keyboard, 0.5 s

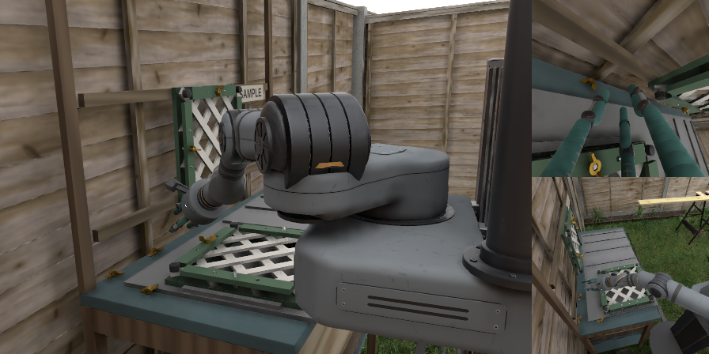R -236 385 1161, -51 52 69, -31 -86 42, 44. Base. Camera 476, 0 22 98, 100 1 0

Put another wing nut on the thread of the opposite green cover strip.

> a9 f9 k2 q11 l8 x4
